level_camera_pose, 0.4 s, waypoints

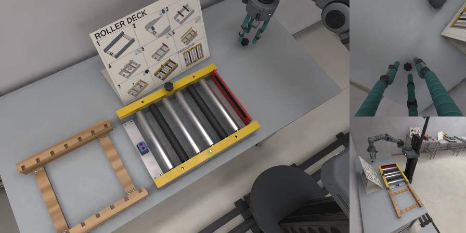R 338 847 722, 0 100 0, -93 0 -36, 50. Base. Camera 1783, 4 92 39, 100 -5 0
R585712430500600500407500464050 B500500500

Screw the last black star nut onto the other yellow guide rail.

R587716436500600500433500426050
